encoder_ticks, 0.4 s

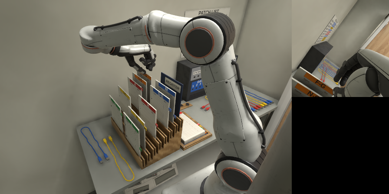R joints -28 19 84 -105 131 65, 598 32 382, 3 -44 -90, 8 -90 44, 12, tips 21 50 176, 33 83 178, 9 83 178, -14 58 93, -31 56 84. Torso joints 503. Base. Camera -100 373 705, 76 -37 -53, -44 -90 -1
1735,2266,3002,857,3533,2784,12,21,50,176,33,83,178,9,83,178,-14,58,93,-31,56,84,503,0,0,2048

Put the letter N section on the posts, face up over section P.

1716,2304,2989,829,3556,2792,12,21,50,176,33,83,178,9,83,178,-14,58,93,-30,56,84,503,0,0,2048
